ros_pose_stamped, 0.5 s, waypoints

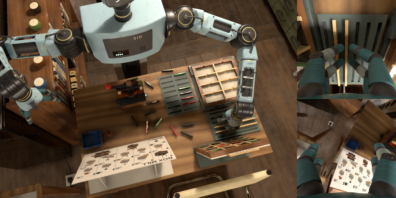R 286 -394 353, 0 0 -100, -50 87 0, 112, tips 19 -66 131, 19 66 131, -19 66 131, -19 -66 131. L 460 410 45, 0 0 -100, -100 0 0, 8, tips 19 12 131, 19 -12 131, -19 -12 131, -19 12 131. Base. Camera 686 -37 1232, -35 6 -93, 23 97 -2
right_pose: {position: {x: 0.2856, y: -0.3939, z: 0.3530}, orientation: {x: 0.257, y: -0.966, z: 0.000, w: 0.000}}
right_gripper: {position: 0.1117}
right_thumb: {thumb_x: 0.0186, thumb_y: -0.0659, thumb_z: 0.1311}
right_index: {index_x: 0.0186, index_y: 0.0657, index_z: 0.1312}
right_middle: {middle_x: -0.0186, middle_y: 0.0657, middle_z: 0.1312}
right_ring: {ring_x: -0.0186, ring_y: -0.0657, ring_z: 0.1312}
left_pose: {position: {x: 0.4600, y: 0.4105, z: 0.0445}, orientation: {x: -0.707, y: 0.708, z: -0.002, w: 0.001}}
left_gripper: {position: 0.0085}
left_thumb: {thumb_x: 0.0187, thumb_y: 0.0123, thumb_z: 0.1308}
left_index: {index_x: 0.0186, index_y: -0.0123, index_z: 0.1306}
left_middle: {middle_x: -0.0186, middle_y: -0.0124, middle_z: 0.1313}
left_ring: {ring_x: -0.0186, ring_y: 0.0122, ring_z: 0.1312}
base: {forward: 0.0000, left: 0.0000, turn_left: 0.000}

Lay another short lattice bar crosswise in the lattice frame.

right_pose: {position: {x: 0.2858, y: -0.3931, z: 0.3535}, orientation: {x: 0.257, y: -0.966, z: 0.000, w: 0.000}}
left_pose: {position: {x: 0.4610, y: 0.4547, z: 0.0276}, orientation: {x: -0.706, y: 0.708, z: -0.002, w: 0.001}}
left_gripper: {position: 0.0089}
left_thumb: {thumb_x: 0.0187, thumb_y: 0.0131, thumb_z: 0.1308}
left_index: {index_x: 0.0186, index_y: -0.0126, index_z: 0.1307}
left_middle: {middle_x: -0.0186, middle_y: -0.0128, middle_z: 0.1316}
left_ring: {ring_x: -0.0186, ring_y: 0.0127, ring_z: 0.1315}
base: {forward: -0.0001, left: 0.0001, turn_left: 0.000}
